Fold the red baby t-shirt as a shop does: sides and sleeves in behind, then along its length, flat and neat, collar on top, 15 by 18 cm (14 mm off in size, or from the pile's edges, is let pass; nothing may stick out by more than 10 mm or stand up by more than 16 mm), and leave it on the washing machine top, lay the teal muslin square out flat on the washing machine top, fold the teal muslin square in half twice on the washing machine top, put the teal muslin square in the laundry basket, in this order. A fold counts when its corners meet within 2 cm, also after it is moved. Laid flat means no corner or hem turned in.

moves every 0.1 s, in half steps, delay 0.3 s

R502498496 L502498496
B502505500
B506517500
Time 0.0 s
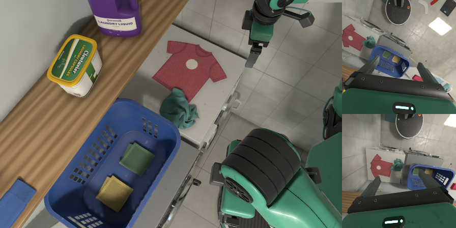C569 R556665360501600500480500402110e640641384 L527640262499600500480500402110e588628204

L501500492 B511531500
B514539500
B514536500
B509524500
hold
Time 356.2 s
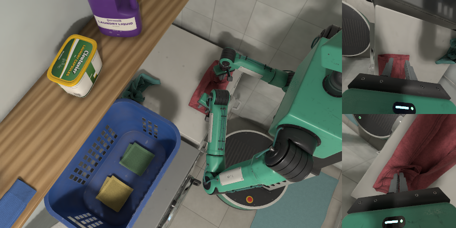C569 R567847435500600500406500465004e654814409 L538826380476596514418472549033e547804284

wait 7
R502494500
R502488500502500500500
R504482500
R504482500
R504482500
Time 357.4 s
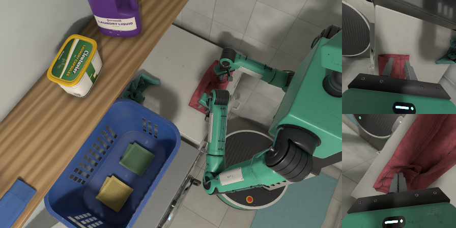C569 R567847436500600499406500465002e654814409 L538826380476596514418472549033e547804284

R504486500
R504490500
hold
hold
hold
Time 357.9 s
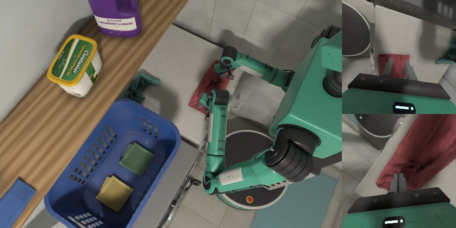C569 R568843436500600500406500465002e654814410 L538826380476596514418472549033e547804284

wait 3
R506498500500502502500
R510500503500502504500
R514500505500504506500
R518500505499506508500
R518500503497506510500
R518502503497506510500
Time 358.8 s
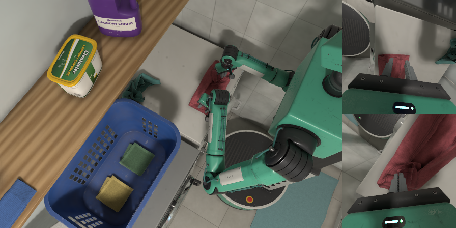C569 R569843437498600500406498467002e656814409 L538826380476596514418472549033e547804284

R518504505497506510500
R516506505497508510500
R514508503497506508500
R510506501498506506500
hold
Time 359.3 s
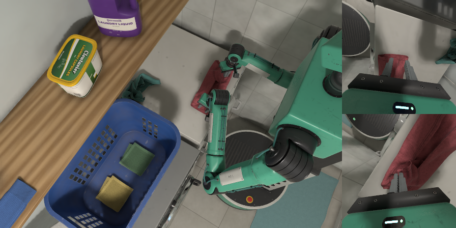C569 R574844438490599498405489472002e663814406 L538826380476596514418472549033e547804284

hold
R502498500
hold
hold
hold
hold
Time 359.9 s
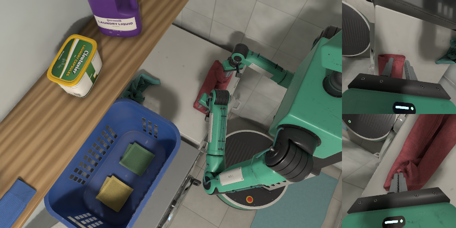C569 R575845439486599497404486476002e665814404 L538826380476596514418472549033e547804284

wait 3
R498496498502498500500
R494492496502496496500
R490490495502494494500
R489490493503494492500
R489492493503492490500
R487494493503492490500
R487496493503492492500
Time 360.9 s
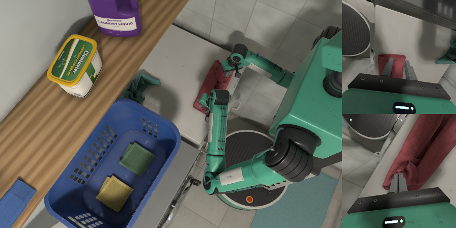C569 R574844438489599498405489472002e662814406 L538826380476596514418472549033e547804284

R485498493502492494500
R487500491500492494500
R487502491500494496500
R489502493500496496500
R490502495500496496500
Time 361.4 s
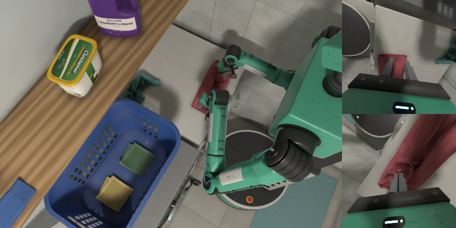C569 R569843436497600500406497465002e656814410 L538826380476596514418472549033e547804284

hold
hold
R502498498
hold
hold
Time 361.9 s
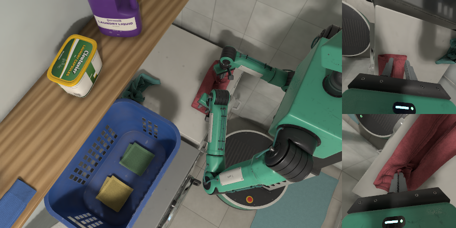C569 R567844435500600500407500462002e653814410 L538826380476596514418472549033e547804284

R504502500
R506506500502498500515
R508504501
R508496501500500500510
R506490500
R504486500
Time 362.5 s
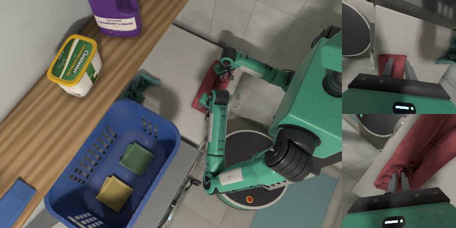C569 R568844436500600501408500462017e655814410 L538826380476596514418472549033e547804284

R502484500
R502482500500500500504
R500480500502502502500
R500480500502506504500
R498482500502510504500
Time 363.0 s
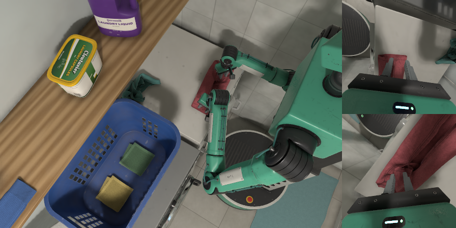C569 R569841436500600500408500462027e654814411 L538826380476596514418472549033e547804284

R496482500503514506500
R494482500503516506500
R496484500503516506503
R494486501503514506500
R494488501503514506500
